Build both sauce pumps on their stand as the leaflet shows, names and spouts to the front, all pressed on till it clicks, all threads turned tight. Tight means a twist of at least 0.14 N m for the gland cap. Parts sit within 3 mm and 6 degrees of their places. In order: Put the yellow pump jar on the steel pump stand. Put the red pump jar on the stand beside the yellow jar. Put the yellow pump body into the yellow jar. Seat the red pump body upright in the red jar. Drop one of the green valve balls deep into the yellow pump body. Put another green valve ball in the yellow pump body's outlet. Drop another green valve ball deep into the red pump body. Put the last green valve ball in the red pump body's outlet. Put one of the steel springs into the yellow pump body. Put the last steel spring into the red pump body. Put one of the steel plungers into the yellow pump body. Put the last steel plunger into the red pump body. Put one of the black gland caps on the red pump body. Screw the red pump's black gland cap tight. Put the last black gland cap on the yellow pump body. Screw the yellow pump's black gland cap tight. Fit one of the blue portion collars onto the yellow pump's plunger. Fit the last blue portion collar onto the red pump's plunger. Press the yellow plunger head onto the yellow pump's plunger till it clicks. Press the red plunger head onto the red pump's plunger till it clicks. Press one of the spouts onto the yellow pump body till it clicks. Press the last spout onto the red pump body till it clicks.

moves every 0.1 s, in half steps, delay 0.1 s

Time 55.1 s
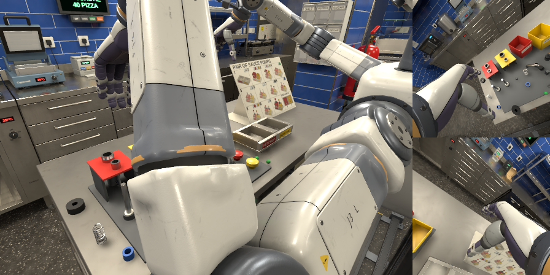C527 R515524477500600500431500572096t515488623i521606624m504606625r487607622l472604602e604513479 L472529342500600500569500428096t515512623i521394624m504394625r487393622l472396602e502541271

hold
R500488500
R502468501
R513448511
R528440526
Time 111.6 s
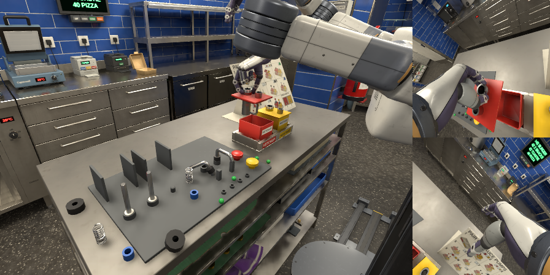C527 R534492499500600500414500552096t515488623i521606624m504606625r487607622l472604602e619490513 L538551448500600500599500483023t515473624i524436626m507434626r490457556l478458551e526499369

L517578510
L504550501
L502522499
hold
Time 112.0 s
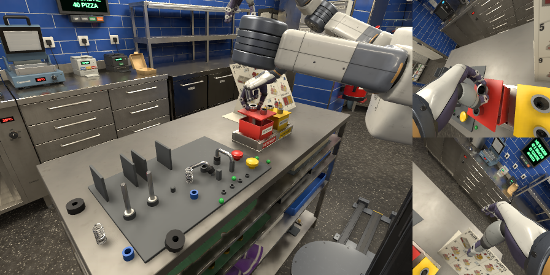C527 R533492499500600500414500552096t515488623i521606624m504606625r487607622l472604602e619490513 L543568452501600500599499483023t515473625i524436625m507435625r490457556l478458551e526507377

hold
hold
hold
hold
hold
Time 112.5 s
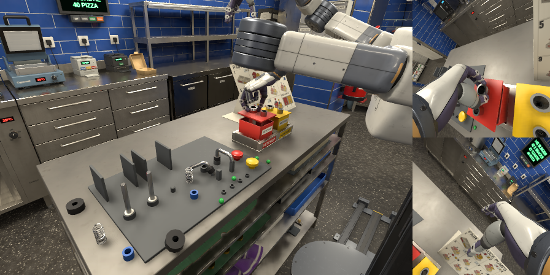C527 R534492499500600500414500552096t515488623i521606624m504606625r487607622l472604602e619490513 L543568452501600500599499483023t515473625i524436625m507435625r490457556l478458551e526507377

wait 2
L500500500498500501500
L498502501496498501500
L499506502494496500500
L501506502492494500500
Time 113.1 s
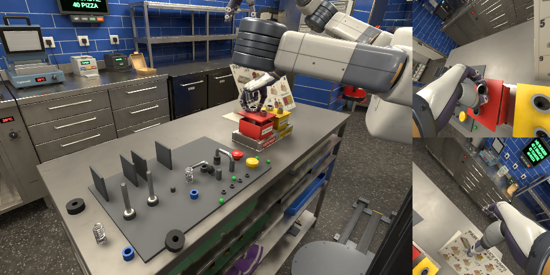C527 R534492499500600500414500552096t515488623i521606624m504606625r487607622l472604602e619490513 L543568452500600499599500484023t515473625i524436625m507435625r490457556l478458551e526507377

L501508502
L500508500
L499510498
L499510498
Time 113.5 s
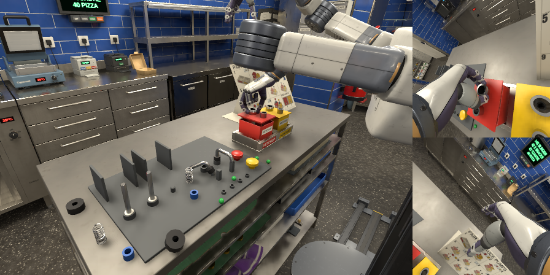C527 R534492499500600500414500552096t515488623i521606624m504606625r487607622l472604602e619490513 L543570452500600495599499486023t515473625i524436625m507435625r490457556l478458551e527508380

L500510500
L501508502
L501506502
L500506500
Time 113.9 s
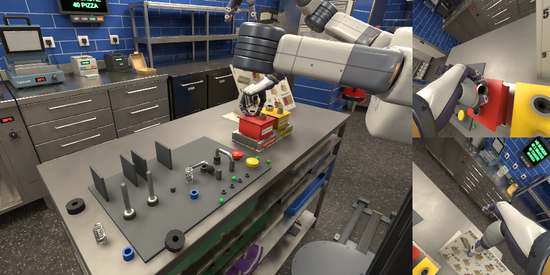C527 R534492499500600500414500552096t515488623i521606624m504606625r487607622l472604602e619490513 L543572452500600495599499486023t515473625i524436625m507435625r490457556l478458551e527509380

L500506500
L500510500
L500508500
L500498500
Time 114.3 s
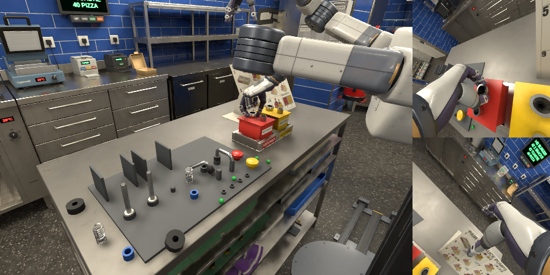C527 R534492499500600500414500552096t515488623i521606624m504606625r487607622l472604602e619490513 L543573452500600496599500486023t515474625i524436625m507435625r490457556l478458551e527510380

hold
hold
hold
hold
hold
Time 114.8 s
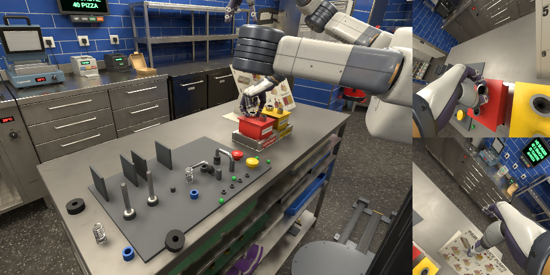C527 R534492499500600500414500552096t515488623i521606624m504606625r487607622l472604602e619490513 L543573452500600496599499486023t516474625i524436625m507435625r490457556l478458551e527510380

L500500500
L500504500
L500508500
L499512498
L499518498
L500522500
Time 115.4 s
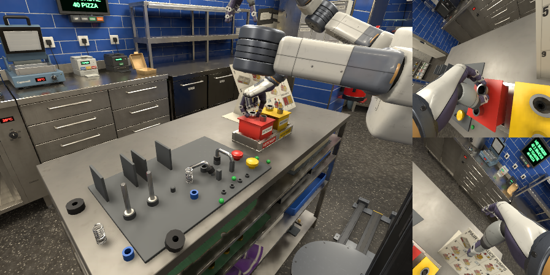C527 R534492499500600500414500552096t515488623i521606624m504606625r487607622l472604602e619490513 L543574452500600496599500486023t516474625i524436625m507435625r490457556l478458551e527511380

L500526500
L499530498
L498534499
L498540499
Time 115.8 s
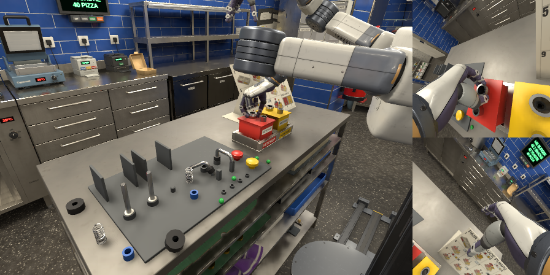C527 R534492498500600500414500552096t515488623i521606624m504606625r487607622l472604602e619490513 L543574452500600497599500486023t515474624i524436625m507435625r490457556l478458551e527511380

L496502501498500499500
hold
hold
L500502500
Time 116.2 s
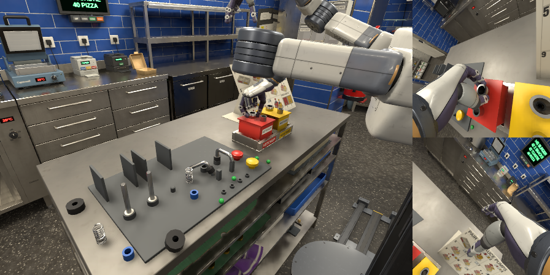C527 R533493499500600500414500552096t515488623i521606624m504606625r487607622l472604602e619490513 L543574452501600496599499486023t515474625i523437625m507436625r490457556l478458551e527511380

Lt503467487i498514495m499514494
hold
L500504500498500501500t501480494i499509497m500509496
Lt500497500i500502500m500502500
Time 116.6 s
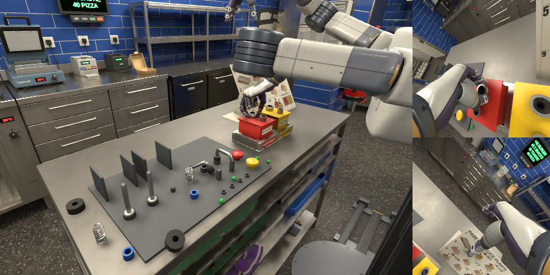C527 R534492499500600500414500552096t515488623i521606624m504606625r487607622l472604602e619490513 L543574452500600496599499486023t515474624i524436625m506435625r490457556l478458551e527511380

Lt500502500i500498500m501498500
Lt500504500i499496500m500496500
Lt500507500i499492500m500492500r500501501l500501501
Lt500511499i500485500m500487499r500500503
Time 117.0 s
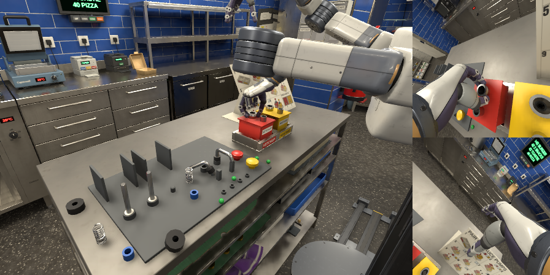C527 R534492499500600500414500552096t515488623i521606624m504606625r487607622l472604602e619490513 L543574452500600496599499486029t515477625i523434625m507432625r490457556l478458551e527511380

Lt500511499i500484500m500491500r500501505l500501504
Lt500508499i500486500m500496500r500503505l501503505
Lt500501500i500490500r500502506l501502506
Lt500497501
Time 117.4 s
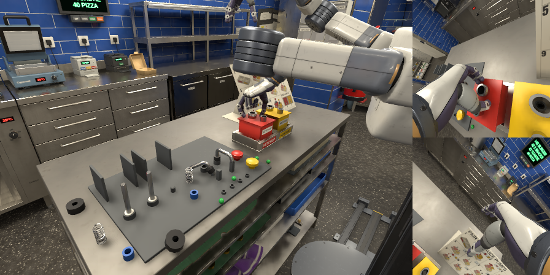C527 R534492499500600500414500552096t515488623i521606624m504606625r487607622l472604602e619490513 L543574452500600496599499486052t515488624i523420625m506422625r490459561l478461555e527511380

Lr500500502l500499503
Li501501500r500500502l500500502
Lt500492499i500503500m500503499
Lt501480497i500510500m500509498r500500499l501500498
Lt502469492i499515499m499514496r500500497
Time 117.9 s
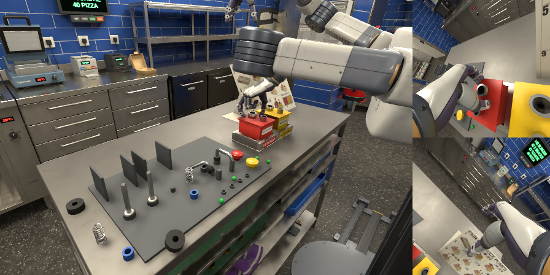C527 R534492499500600500414500552096t515488623i521606624m504606625r487607622l472604602e619490513 L543574452500600496599499486051t515486625i524416625m506423625r490460565l478461559e527511380

L499500498t502478495i499515499m499509498
L499482498t501488498i499510500m500505500r500500497l501500497
L495456497500502500500t500493498i500500501r500500497
L495440489500510500500t501486496i500504499m500510497
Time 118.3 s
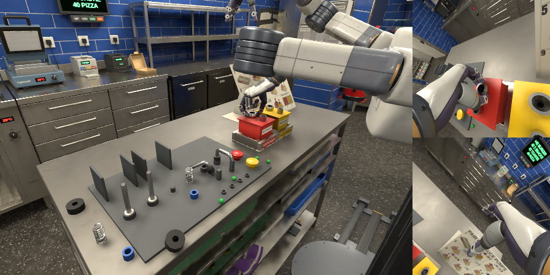C527 R534492499500600500414500552096t515488623i521606624m504606625r487607622l472604602e619490513 L544573452500600495599499486025t516471623i523430624m506430624r490460562l479461556e527511380

L500440475500520500500t501480493i499509498m500514495r500500497l500500498
L503464456502538499500t501480493l500500498e486476425
L500492438502554499500t501476491i499512497m500518493r500499497e482490393
L498514422502566499500t500475491l500499498
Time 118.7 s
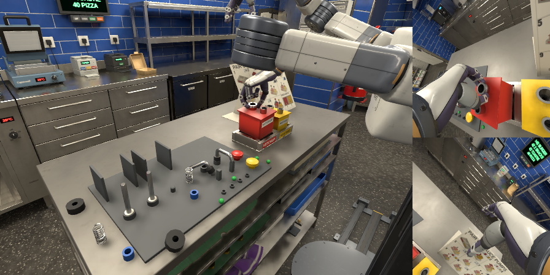C527 R534492499500600500414500552096t515488623i521606624m504606625r487607622l472604602e619489513 L543563446499600496595500468024t517470623i523431624m506431625r490460559l479461553e524505365

L500522413499572498500m499518493
L506532405497576497500t493478492m499519492r499499499
L509536402497578495500t494479491m499517493l500499499
L512548404497574495500t495481492i500517498m499516494r500499499e540540338
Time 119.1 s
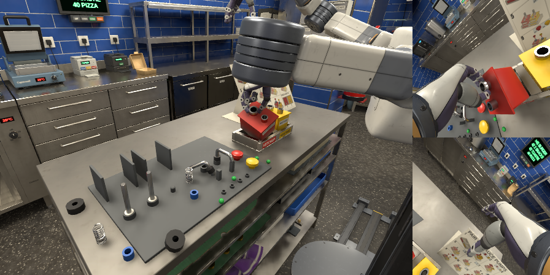C527 R533492499500600500414500552096t515488623i521606624m504606625r487607622l472604602e619489513 L541564433496600500573503432023t524466622i522425624m506431626r490459557l479460552e523508341

L509564409494570493500t499490496i500515498r500499499l500499499e550536354
L498570436499556498500t497523508i502496502m501488505r500501507l501502506
L497586457499540498500i502494503m501487505
L501566479499522498500t498520507l500501505
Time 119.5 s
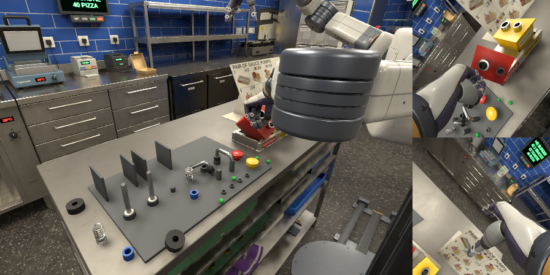C527 R534492499500600500414500552096t515488623i521606624m504606625r487607622l472604602e619490513 L543574416498600500534501406000t517453618i523439623m506444621r490458558l479460552e532516312

L502532491t499508502i500498501l500501503
Lr500500502l500500502
Lr500500502
R500500500 L500500500500500500500t500499500i500501500m500501500r500500502l500499501
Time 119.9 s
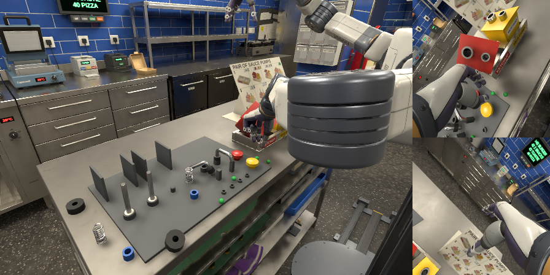C527 R534492499500600500414500552096t515488623i521606624m504606625r487607622l472604602e619490513 L543583413499600500525501403024t515473624i524433625m506433625r490459564l479461558e534520309

hold
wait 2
L499490490503506505500
L498476478509516510500
L498460461514526515500
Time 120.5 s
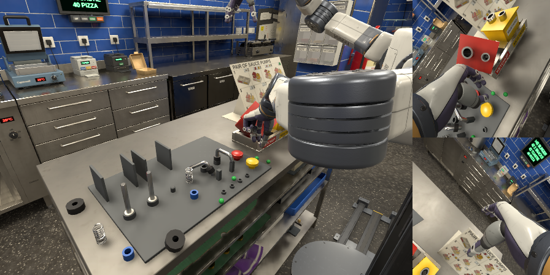C527 R534492499500600500414500552096t515488623i521606624m504606625r487607622l472604602e619490513 L543582413498600501524502403022t515472624i524434625m506434625r490459566l478461559e534520308

L498450455520534520500t500506500i500494500m500494500
L501446467525542524500t500514500i500487500m500487500
L507448488528548528500
L512452515529552532500t500508500
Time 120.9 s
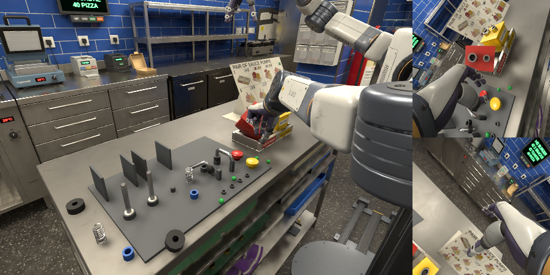C527 R534492499500600500414500552096t515488623i521606624m504606625r487607622l472604602e619490513 L542573406487598516501516401034t515477625i524429625m506428625r490459566l478461559e546520293

L515458533530552533500
L515462540530552533500
L515462540529552532500
L514462538529552532500
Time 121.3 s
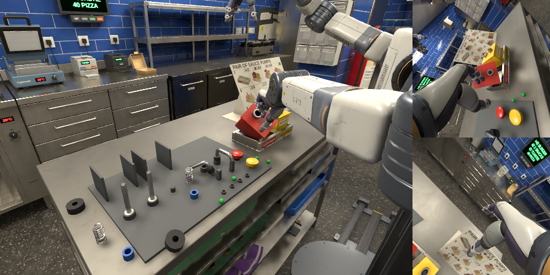C527 R534492499500600500414500552096t515488623i521606624m504606625r487607622l472604602e619490513 L545563411476588542461531413049t515485625i524421625m506421625r490459566l478461559e549521290

L512468538529550530500
L507482542525540522500
L501500543517530516500
L497516542509518510500e463508541
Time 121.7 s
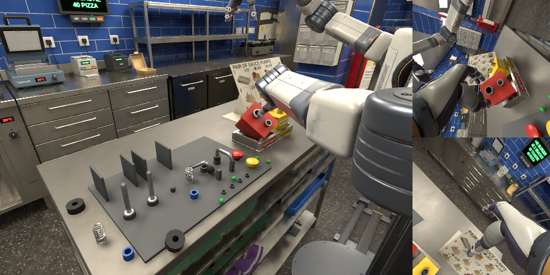C527 R534492499500600500414500552096t515488623i521606624m504606625r487607622l472604602e619490513 L547557420478573565430535438049t515485625i524421625m506421625r490459566l478461559e544522295

L495524536505508505500e470506537
L495518522
hold
L500500500501500502500
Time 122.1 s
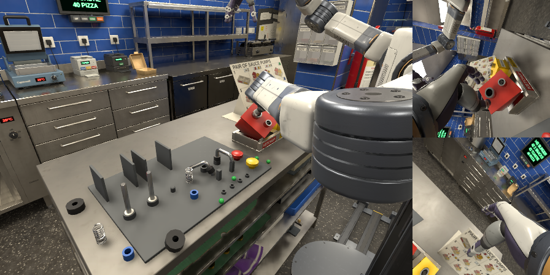C527 R534492499500600500414500552096t515488623i521606624m504606625r487607622l472604602e619490513 L546560427481569570423534445049t515485625i524421625m506421625r490459566l478461559e539524302

hold
hold
hold
hold
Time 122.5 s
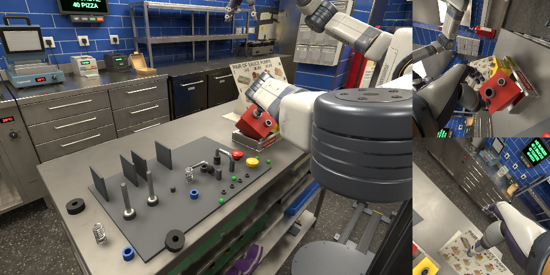C527 R534492499500600500414500552096t515488623i521606624m504606625r487607622l472604602e619490513 L546560428480569570423534445049t515485625i524421625m506421625r490459566l478461559e538524302

hold
L496508509
L495518520
L493524527
L492524525
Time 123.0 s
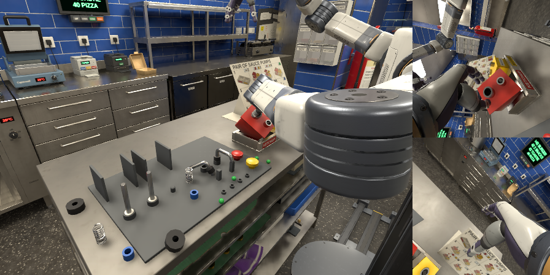C527 R534492499500600500414500552096t515488623i521606624m504606625r487607622l472604602e619490513 L546562430480569570423534446049t515485625i524421625m506421625r490459566l478461559e537524304

L494522522
L495520520
L497514513
hold
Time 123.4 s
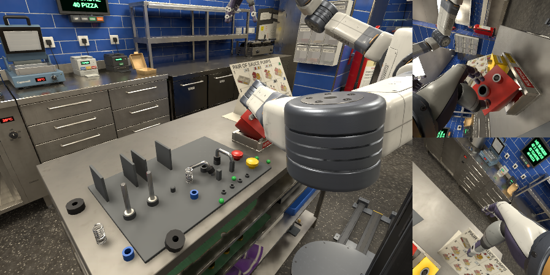C527 R534492499500600500414500552096t515488623i521606624m504606625r487607622l472604602e619490513 L544567434480569570423534446049t515485625i524421625m506421625r490459566l478461559e534527309

hold
hold
Lt500487500i500512500m500512500
hold
Lt500487500i500513500m500512500
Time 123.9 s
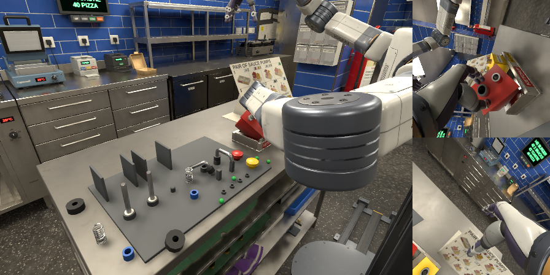C527 R534492499500600500414500552096t515488623i521606624m504606625r487607622l472604602e619490513 L544567435480569570423533445037t515479625i524428626m507427625r490459566l478461559e534527309

Lt500498500i500501500m500502500
Lt501492498i499502499m500501499r500500499
Lt502481493i498508497m499506496r500500497l501500498
Lt503471488i498514495m499512494
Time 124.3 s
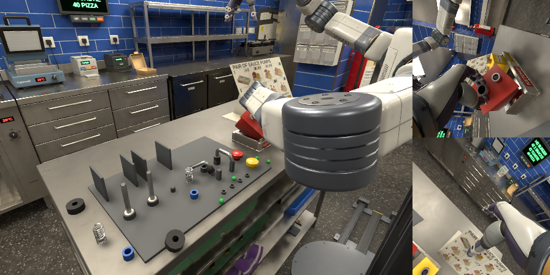C527 R534492499500600500414500552096t515488623i521606624m504606625r487607622l472604602e619490513 L544567435480569570423533445027t515475625i524433626m507433625r490459566l478461559e534527309

Lt503473490r500500497l501499497
Lt503472490i498515496m500513496r500500497
Ll500500498
Lr500500497l500500498
Lt503471489i498515495l500500498
hold
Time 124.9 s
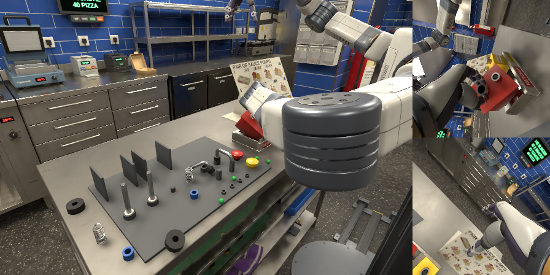C527 R534492499500600500414500552096t515488623i521606624m504606625r487607622l472604602e619490513 L544567435480569570423533446023t515473624i523434625m506435625r490459560l479460555e534527309

L500496500r500499497l500499498
L500482500
L500466500
L500454500r500499499l500499498
L500452500498500501500
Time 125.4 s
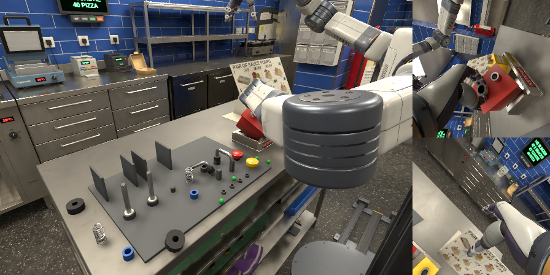C527 R534492499500600500414500552096t515488623i521606624m504606625r487607622l472604602e619490513 L544564435480569570423534445023t514473624i524435625m506434625r490459557l478459552e534526309

Re500502500 L501452502496500499500e495464505
L502456506491502498500
L501470512485504498500
L498486515481504497500
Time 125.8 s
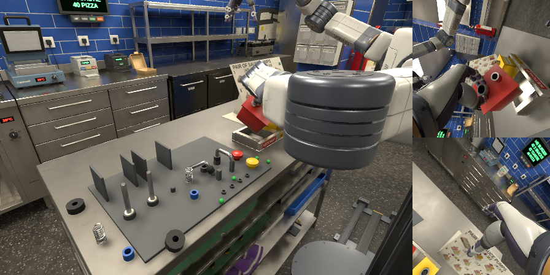C527 R534492499500600500414500552096t515488623i521606624m504606625r487607622l472604602e619490513 L544554435481572567423531445023t514473624i524434625m506434625r490458556l478458551e532517312

L498494517478504495500
L498494517480504495500
L500496516478504495500
L500496516478504495500
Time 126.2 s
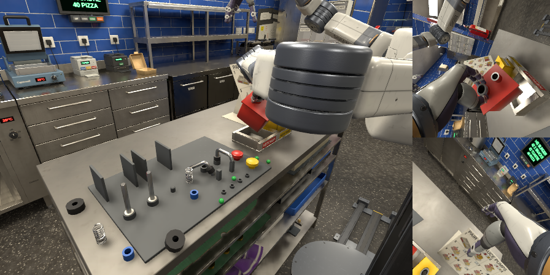C527 R534492499500600500414500552096t515488623i521606624m504606625r487607622l472604602e619490513 L544554438485581557422526443023t514473624i524434625m506434625r490458556l478458551e529513318

L500496516478504495500
L500496516478504495500
L498498517478504495500e490470548
L499500519478504495500
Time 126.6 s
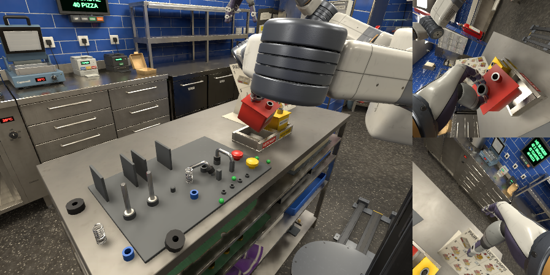C527 R534492499500600500414500552096t515488623i521606624m504606625r487607622l472604602e619490513 L544554441489589544421519442023t514473624i524434625m506434625r490458556l478458551e527508327

L499502519478504495500
L501506518481504497500
L501508518479506497500t504472490m499513494r499499499
L501512518478506495500
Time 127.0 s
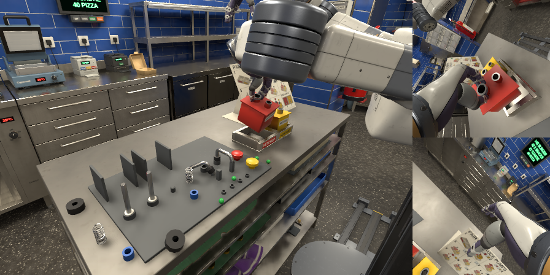C527 R534492499500600500414500552096t515488623i521606624m504606625r487607622l472604602e619490513 L544555444493595531420513442023t514473624i524434625m506434625r490458556l478458551e525504337

L499512521478504495500
L499514521478504495500
L499514521478504495500
L499514521478504495500e502492562
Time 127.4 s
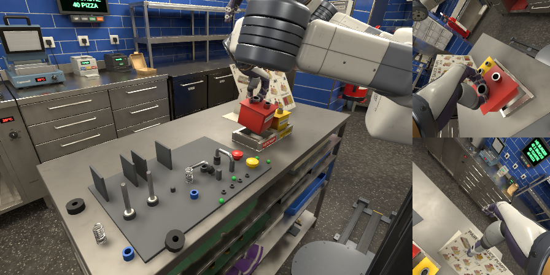C527 R534492499500600500414500552096t515488623i521606624m504606625r487607622l472604602e619490513 L544558448497599516418506443023t515473624i524434625m505435624r489457556l478458550e524502349

L499514521481504497500e504490555
L500510516483504498500
L501506510489502499500
hold
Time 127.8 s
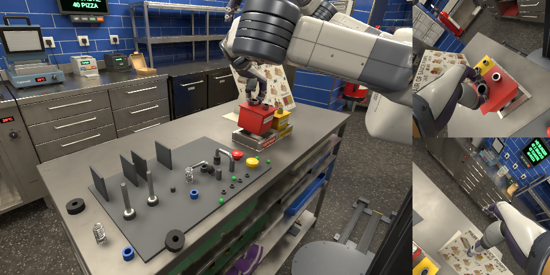C527 R534492499500600500414500552096t515488623i521606624m504606625r487607622l472604602e619490513 L544561451499600502416500445023t515473624i524434625m505435624r489457556l478458550e525501360

Lt502471490
hold
hold
hold
